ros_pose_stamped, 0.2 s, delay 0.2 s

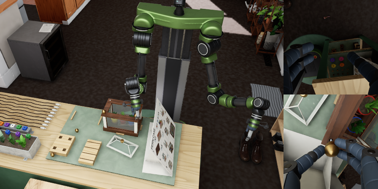R 478 -178 1048, -1 0 -100, -87 -49 0, 17, tips 0 -18 145, 12 15 146, -12 17 146. L 435 559 994, 0 0 -100, 97 -24 0, 59, tips 0 39 145, 12 -38 147, -12 -38 147. Base. Camera 1560 82 2301, -71 -15 -69, -21 98 1
right_pose: {position: {x: 0.4777, y: -0.1775, z: 1.0482}, orientation: {x: 0.864, y: -0.504, z: -0.003, w: 0.000}}
right_gripper: {position: 0.0167}
right_thumb: {thumb_x: 0.0000, thumb_y: -0.0176, thumb_z: 0.1445}
right_index: {index_x: 0.0115, index_y: 0.0153, index_z: 0.1464}
right_middle: {middle_x: -0.0115, middle_y: 0.0171, middle_z: 0.1460}
left_pose: {position: {x: 0.4351, y: 0.5587, z: 0.9939}, orientation: {x: -0.788, y: -0.616, z: -0.001, w: 0.000}}
left_gripper: {position: 0.0594}
left_thumb: {thumb_x: 0.0000, thumb_y: 0.0386, thumb_z: 0.1454}
left_index: {index_x: 0.0115, index_y: -0.0379, index_z: 0.1468}
left_middle: {middle_x: -0.0115, middle_y: -0.0379, middle_z: 0.1469}
base: {forward: 0.0000, left: 0.0000, turn_left: 0.000}

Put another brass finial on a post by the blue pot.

right_pose: {position: {x: 0.4776, y: -0.1775, z: 1.0379}, orientation: {x: 0.866, y: -0.500, z: -0.003, w: -0.004}}
right_gripper: {position: 0.0019}
right_thumb: {thumb_x: 0.0000, thumb_y: -0.0060, thumb_z: 0.1406}
right_index: {index_x: 0.0115, index_y: 0.0055, index_z: 0.1435}
right_middle: {middle_x: -0.0115, middle_y: 0.0089, middle_z: 0.1430}
left_gripper: {position: 0.0599}
left_thumb: {thumb_x: 0.0000, thumb_y: 0.0380, thumb_z: 0.1454}
left_index: {index_x: 0.0115, index_y: -0.0374, index_z: 0.1469}
left_middle: {middle_x: -0.0115, middle_y: -0.0378, middle_z: 0.1469}
